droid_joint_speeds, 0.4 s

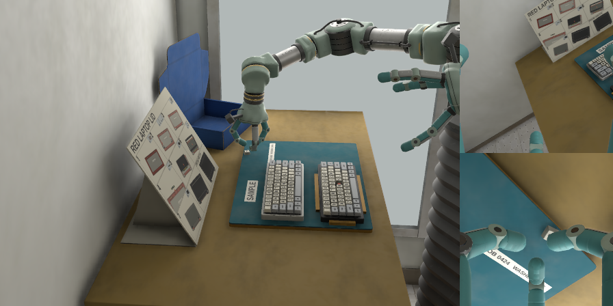R joints 78 71 -95 70 -115 84 -99, 464 -600 43, 5 -4 -100, -27 -96 3, 25, tips 0 -20 132, 18 10 133, -18 11 133. L joints 95 47 -71 138 -147 71 -46, 483 40 402, 68 -63 -37, -67 -74 5, 142, tips 0 82 147, 71 -41 147, -71 -41 147. Torso joints 385. Camera 1205 839 802, -38 -82 -43, -90 43 -2

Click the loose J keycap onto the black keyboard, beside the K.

[-0.07, -0.15, -0.01, -0.41, 0.17, 0.05, -0.47, 0.82, 0.000, 0.000, 0.000, 0.000, 0.000, 0.000, 0.000, 0.000, 0.000, 0.00, 0.00, 0.00, 0.01, 0.00, 0.01, 0.00, 0.00, 0.000, 0.000, 0.000, 0.000, 0.000, 0.000, 0.000, 0.000, 0.000, 0.000]
